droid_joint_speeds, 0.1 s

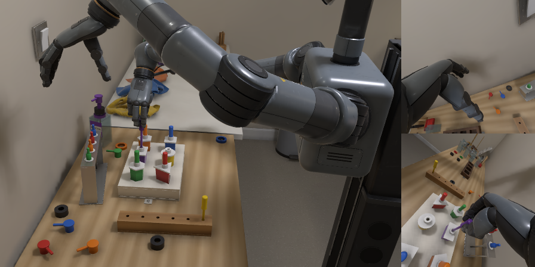R joints 47 45 -29 95 89 -85 -46, 592 -128 200, 4 0 -100, 1 100 0, 7, tips 16 33 123, 24 56 125, 6 57 124, -14 43 56. L joints 100 67 -66 78 -104 90 -129, 639 200 462, 0 0 -100, -94 -34 0, 96, tips 17 13 122, 29 -106 123, 6 -107 125, -18 -107 121. Torso joints 653. Base. Camera 278 961 764, 10 -88 -47, -99 -14 6

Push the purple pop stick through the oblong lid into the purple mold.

[-0.10, -0.04, -0.06, -0.04, -0.07, 0.10, -0.09, 1.00, 0.000, 0.000, 0.000, 0.000, 0.000, 0.000, 0.000, 0.000, 0.000, 0.000, 0.000, 0.000, 0.00, 0.00, 0.00, 0.00, 0.00, 0.00, 0.00, 0.00, 0.000, 0.000, 0.000, 0.000, 0.000, 0.000, 0.000, 0.000, 0.000, 0.000, 0.000, 0.000, 0.000, 0.000, 0.000, 0.00]
